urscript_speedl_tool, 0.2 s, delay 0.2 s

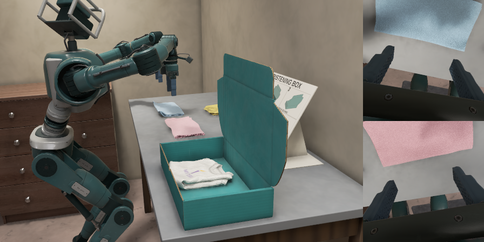R -58 321 1509, -1 100 0, 22 0 -97, 85. L -132 319 1827, 0 100 0, 22 0 -98, 85. Base. Camera 497, -1 29 96, 100 4 0

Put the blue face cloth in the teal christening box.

speedl(in_tool([0.054, 0.008, 0.106, 0.00, 0.00, 0.00]), a=5) # right
rq_move(121) # right
speedl(in_tool([0.043, 0.002, 0.108, 0.00, 0.00, 0.00]), a=5) # left
rq_move(120) # left
set_base([0.000, 0.000, 0.00])
